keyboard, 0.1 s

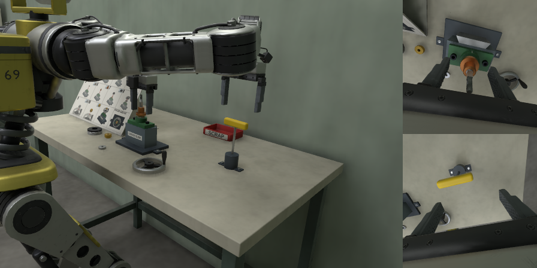R 123 174 870, 0 100 0, 75 0 -66, 104. L -193 249 1056, 0 100 0, 75 0 -66, 72. Base. Camera 388, 2 30 95, 100 -6 0

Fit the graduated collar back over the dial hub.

L> z6
